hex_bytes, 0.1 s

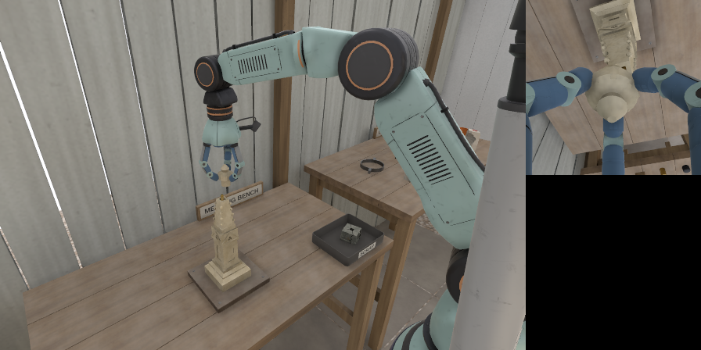R -98 368 711, 1 100 -1, -11 0 -99, 33, tips 0 -26 146, 21 12 146, -21 12 146. Base. Camera 720, 0 46 89, 100 0 0

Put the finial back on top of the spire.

7E08358357FB8057E4DE6800800800800800800800800800800800800
